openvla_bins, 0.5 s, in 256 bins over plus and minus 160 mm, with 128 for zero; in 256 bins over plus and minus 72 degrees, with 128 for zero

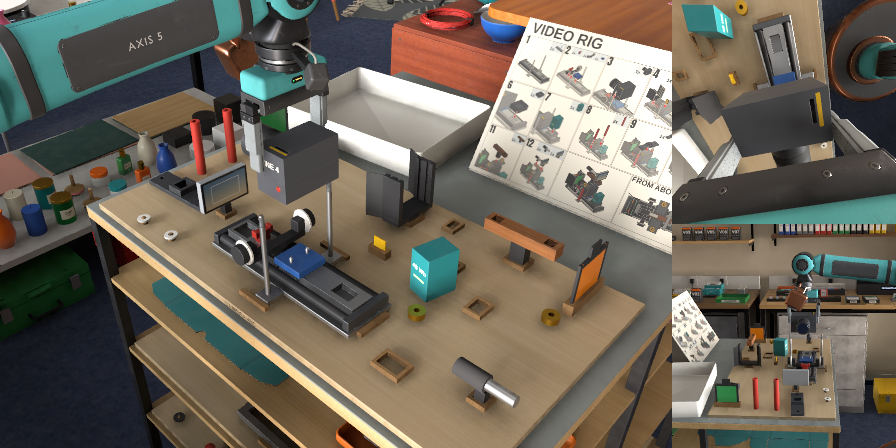R -65 -105 924, 1 82 57, -71 41 -57, 100. Base. Camera 665, -1 -82 -57

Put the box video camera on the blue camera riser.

128 179 162 128 128 128 208 128 128 128
